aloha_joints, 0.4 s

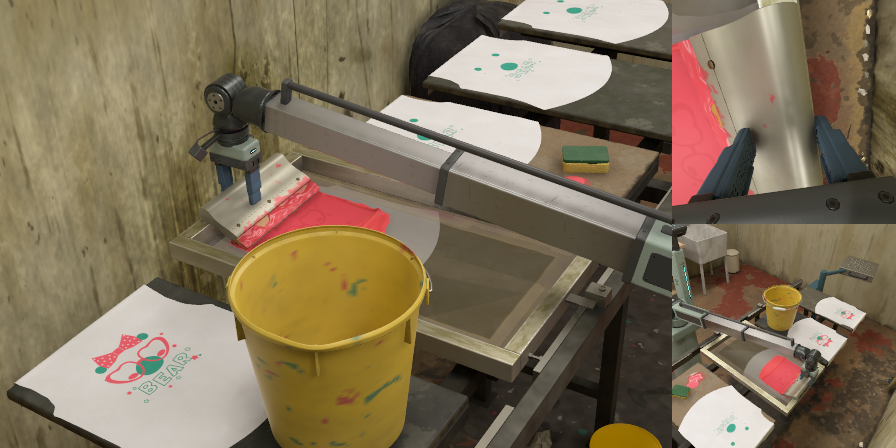R joints -5 100 321 338 0 -101 96, 1183 108 57, -2 0 -100, 100 -1 -2, 60. Camera 1 1410 1091, 50 -68 -54, -83 -56 -6
[-0.094, 1.739, 0.321, 0.338, 0.001, -1.761, 1.672, 0.64]

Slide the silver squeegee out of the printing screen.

[-0.094, 1.739, 0.322, 0.338, 0.003, -1.768, 1.671, 0.15]
